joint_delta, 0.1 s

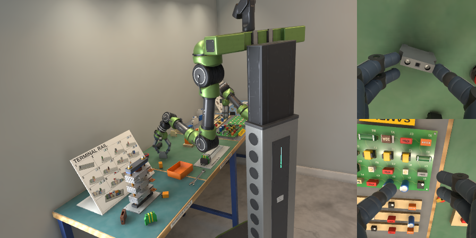R joints -8 9 117 -33 -100 -136, 516 -220 159, -1 0 -100, -64 77 1, 52, tips 0 -35 146, 12 34 147, -12 34 147. L joints 9 1 107 -30 -81 -133, 497 341 52, 0 0 -100, 52 86 0, 41, tips 0 30 145, 12 -29 146, -12 -29 146. Torso joints 657. Base. Camera -990 962 779, 85 -43 -31, -48 -87 -10

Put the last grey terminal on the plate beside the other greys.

R500500500500500500501t500500500i500500500m500500500 L502500497501506502493t500497500i500503500m500503500 B500500500
